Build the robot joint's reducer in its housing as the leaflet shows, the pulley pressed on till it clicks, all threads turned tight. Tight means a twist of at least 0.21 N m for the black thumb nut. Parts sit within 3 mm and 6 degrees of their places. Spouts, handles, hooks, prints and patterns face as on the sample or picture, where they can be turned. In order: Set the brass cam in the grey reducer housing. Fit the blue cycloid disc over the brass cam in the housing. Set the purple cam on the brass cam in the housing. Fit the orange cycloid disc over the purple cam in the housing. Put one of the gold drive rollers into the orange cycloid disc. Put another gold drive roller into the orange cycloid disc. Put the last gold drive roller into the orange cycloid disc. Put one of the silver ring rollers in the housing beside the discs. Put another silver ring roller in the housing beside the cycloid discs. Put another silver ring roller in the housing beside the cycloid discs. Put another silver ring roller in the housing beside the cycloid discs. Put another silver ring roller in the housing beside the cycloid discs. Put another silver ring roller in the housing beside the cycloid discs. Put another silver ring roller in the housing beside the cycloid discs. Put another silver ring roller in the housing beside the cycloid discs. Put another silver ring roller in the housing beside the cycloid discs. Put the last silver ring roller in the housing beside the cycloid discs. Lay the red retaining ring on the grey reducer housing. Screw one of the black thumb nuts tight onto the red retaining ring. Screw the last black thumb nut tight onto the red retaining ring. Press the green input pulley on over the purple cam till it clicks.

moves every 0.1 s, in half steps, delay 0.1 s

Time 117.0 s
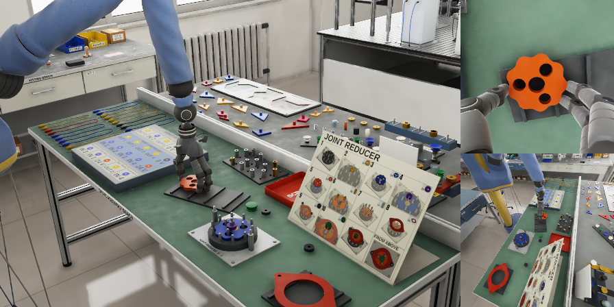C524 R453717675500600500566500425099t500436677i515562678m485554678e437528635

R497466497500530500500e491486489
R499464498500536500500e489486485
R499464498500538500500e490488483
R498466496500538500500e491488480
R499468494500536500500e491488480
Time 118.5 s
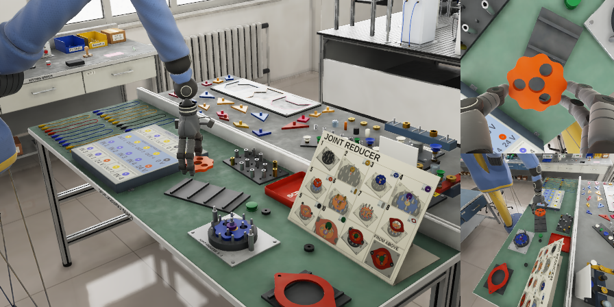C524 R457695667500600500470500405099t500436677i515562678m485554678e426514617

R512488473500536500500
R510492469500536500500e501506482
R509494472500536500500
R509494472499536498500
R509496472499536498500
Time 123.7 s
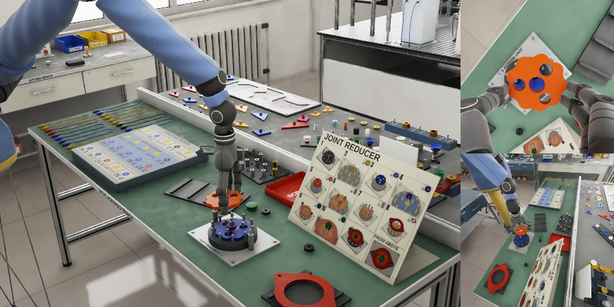C524 R487694602500600500520500598099t500436677i515562678m485554678e415528567

hold
R503498488500516500500
R509502476500532500500
R512510468500534500500
R511516467500526500500
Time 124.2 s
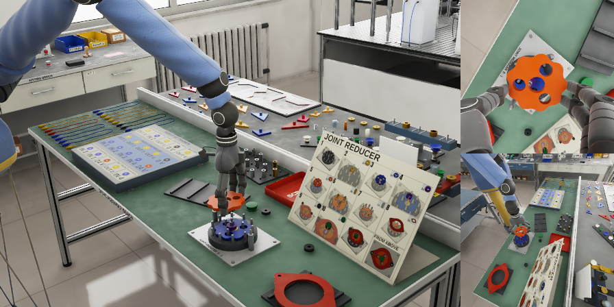C524 R489696598500600499538501593099t500436677i515562678m485554678e415531565

R509526476500514500500
R504534485
R501524493
R498506496
hold
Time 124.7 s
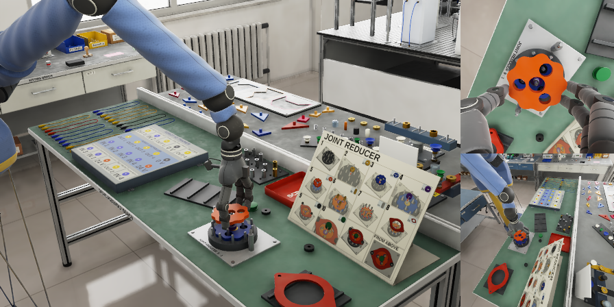C524 R491703594499600499543501590099t500436677i515562678m485554678e418536564

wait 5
R498496501
hold
hold
R500500500503500501500
R504506500503500503500
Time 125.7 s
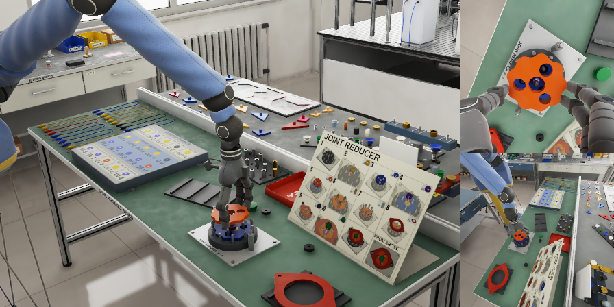C524 R491703594500600500543500590099t500436677i515562678m485554678e418536564

R502514499503500503500
R498520501
R498522501
R497520499
R497510499
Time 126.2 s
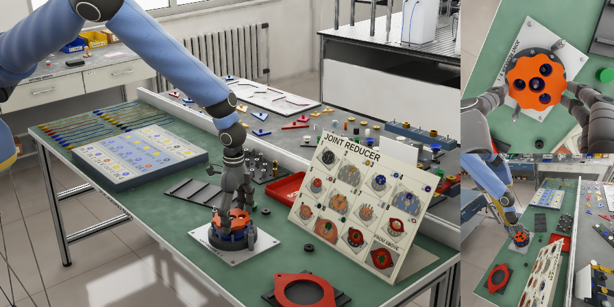C524 R492709594498600502543499590099t500436677i515562678m485554678e421540564

R498502501
hold
hold
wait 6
R498500501
R498504501
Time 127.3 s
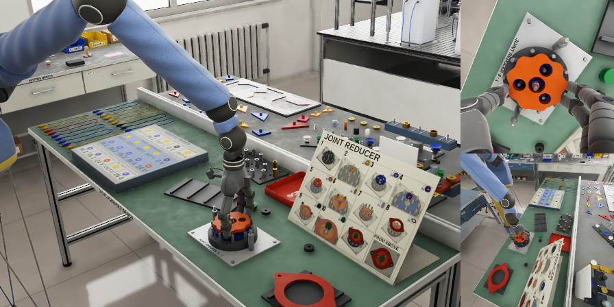C524 R492710594498600502543499590099t500436677i515562678m485554678e421541564

R497504499
R497502499
hold
hold
hold
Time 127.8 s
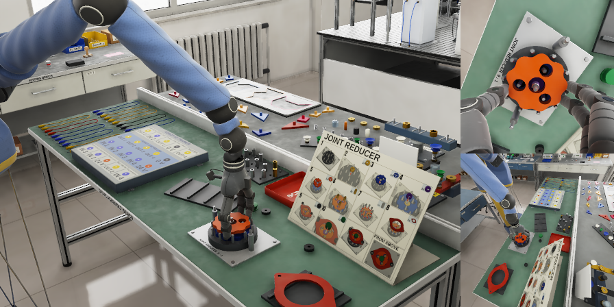C524 R492711594498600502543499590099t500436677i515562678m485554678e422542564

R497502499
hold
hold
R498494501
R498488501
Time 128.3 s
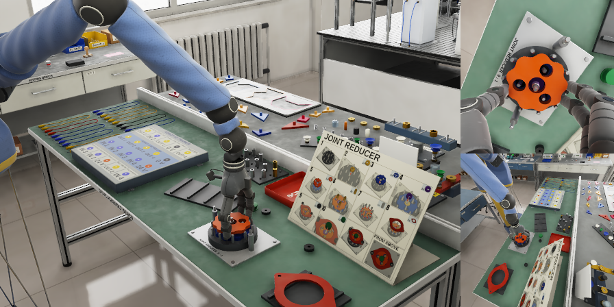C524 R492711593498600501543500590099t500436677i515562678m485554678e422541564

hold
R496490500
hold
hold
hold
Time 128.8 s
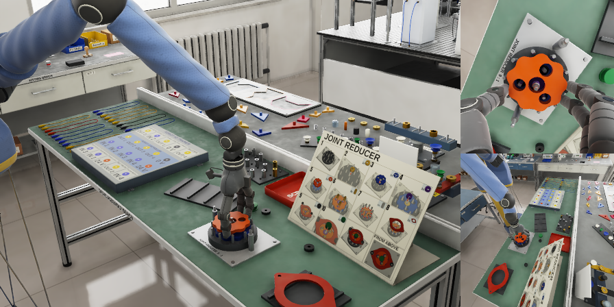C524 R492710593498600502543499590099t500436677i515562678m485554678e421541564

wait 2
R498498501499498498500
R500500500
R498502501
R498502501
R498500501
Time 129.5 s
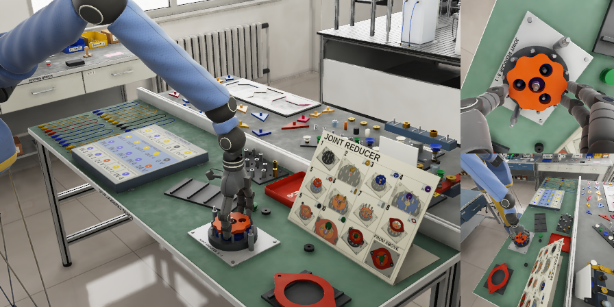C524 R492711594499600501543499590099t500436677i515562678m485554678e421541564

hold
R496498500
hold
R499498498
hold
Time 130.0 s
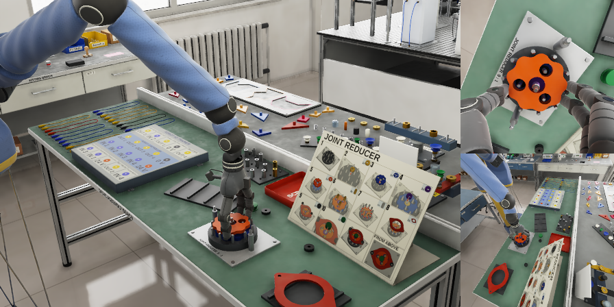C524 R492711593499600501543499590099t500436677i515562678m485554678e421541564

hold
R498496501
R499496503
hold
R498498501
R497500499
R497500499
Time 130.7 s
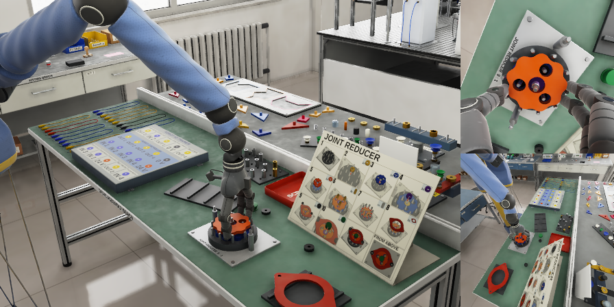C524 R492712594499600501543499590099t500436677i515562678m485554678e422542564

hold
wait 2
R498496501t500506500i500496500m500496500
Rt500499500i500499500m500499500
Rt500499500i500502500m500502500
Rt500498500i500503500m500503500
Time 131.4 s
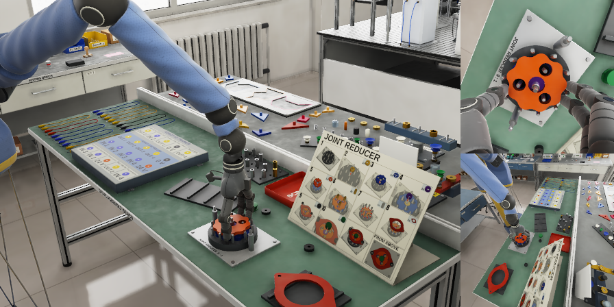C524 R492712594499600501543499590101t500435676i515563678m485554678e422542564

Rt500497500i500504500m500504500
Rt500494500i500506500m500510500
Rt500497500i500502500m500510500
Rt500499500
Rt500502500
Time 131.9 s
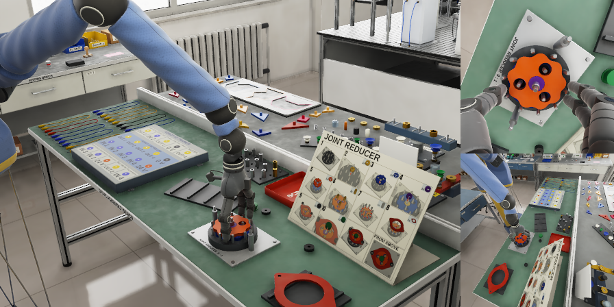C524 R492712593499600501543499590114t500430676i515568678m485565678e422542564

Ri500499500
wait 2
R498484501
R498470501
R498458501
R498454501
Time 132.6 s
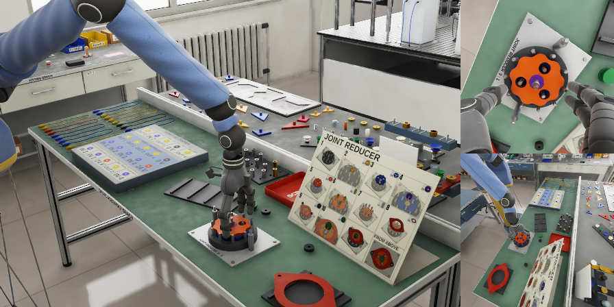C524 R492707594499600501543499590112t500432676i515567678m485566678e420539564

R497458499
R498470501
R498482501
hold
R498498501
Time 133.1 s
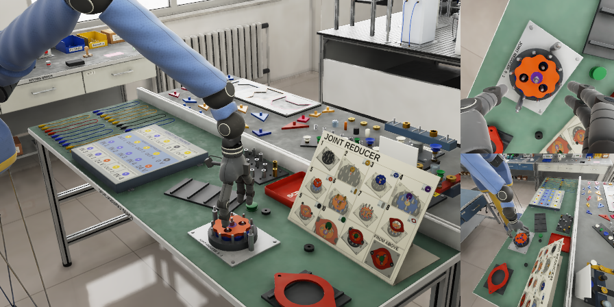C524 R492700593499600501543499590112t500432676i515567678m485566678e417535563

hold
hold
Rt500496501i500503501m500504501
Rt500488502i500511501m500512501
Rt500483501i500514501m500515501
Rt500486500i500518499m500515500
